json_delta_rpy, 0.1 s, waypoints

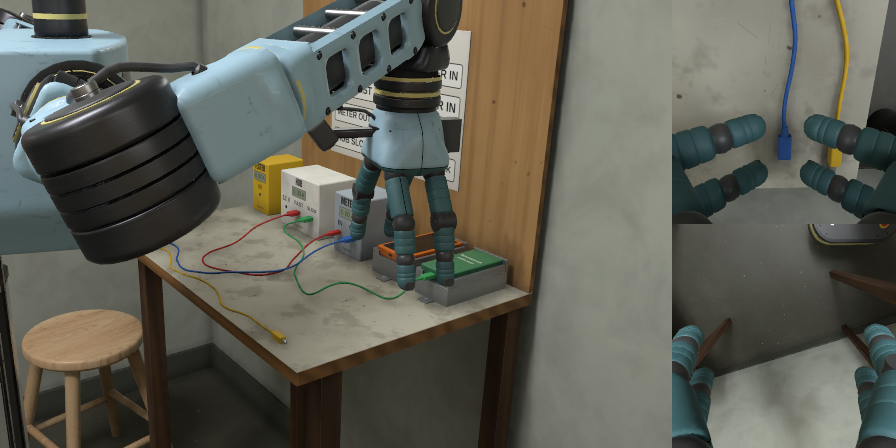R 353 -352 284, 0 0 -100, 0 100 0, 112, tips 19 -66 131, 19 66 131, -19 66 131, -19 -66 131. L 183 567 32, 2 -6 -100, -96 -29 0, 22, tips 19 19 109, 19 -19 109, -19 -19 109, -19 19 109. Base. Camera 102 -947 520, 29 90 -32, 96 -29 2

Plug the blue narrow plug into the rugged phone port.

{"right": {"position": {"x": 0.4, "y": -0.4, "z": -0.4}}, "left": {"position": {"x": -0.7, "y": 1.5, "z": -4.9}, "rotation": {"roll": 0.3, "pitch": 0.1, "yaw": 0.0}, "grip": 0.19, "thumb": {"thumb_x": 0.0, "thumb_y": 0.0, "thumb_z": 0.1}, "index": {"index_x": 0.0, "index_y": -0.3, "index_z": 0.1}, "middle": {"middle_x": 0.0, "middle_y": -0.6, "middle_z": 0.4}, "ring": {"ring_x": 0.0, "ring_y": 0.3, "ring_z": 0.1}}, "base": {"forward": -0.2, "left": 0.3, "turn_left": 0.0}}
